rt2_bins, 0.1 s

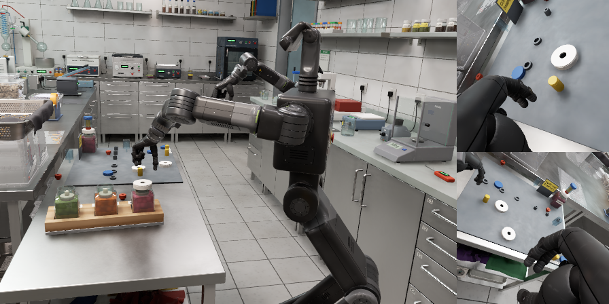R 395 -335 305, 0 0 -100, 97 25 0, 30, tips 15 25 125, 24 69 126, 6 69 125, -10 40 66, -21 39 60. L 608 -19 85, 0 -1 -100, -96 28 0, 78, tips 15 0 125, 24 -93 126, 6 -93 125, -10 -40 66, -21 -39 59. Base. Camera -148 1403 585, 27 -93 -26, -96 -29 5

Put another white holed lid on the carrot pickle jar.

0 130 126 127 128 128 128 175 128 128 128 128 128 128 128 128 128 128 128 128 128 128 128 129 127 127 128 128 128 47 128 128 128 128 128 128 128 128 128 128 128 128 128 128 128 142 112 128
